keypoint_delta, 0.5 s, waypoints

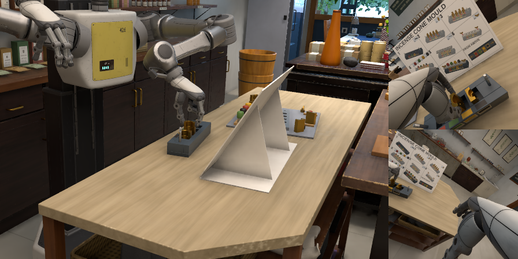R -362 198 1160, 0 100 0, 81 0 -59, 104, tips 9 -10 133, 25 112 135, 6 113 135, -11 113 131. L 5 419 1373, 1 100 2, -96 0 28, 18, tips 15 -27 134, 17 -74 135, 7 -48 68, -11 -46 60. Base. Camera 1337, 1 31 95, 100 -4 0

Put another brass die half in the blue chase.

R500500500500500500500500500t500500500i500500500m500500500 L500513502515499496486499504t501481495i501518495m500500500r500501501 B500500500
